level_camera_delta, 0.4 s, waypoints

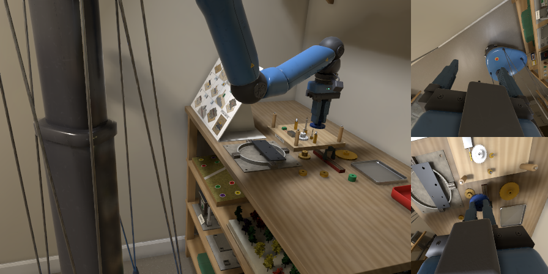R 385 377 1074, 0 100 0, 96 0 28, 18. L -478 393 1318, 0 100 0, 92 0 -40, 94. Base. Camera 1367, 1 39 92, 100 -4 0

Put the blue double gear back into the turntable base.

R519502585501500500482 L500500500 B500500500
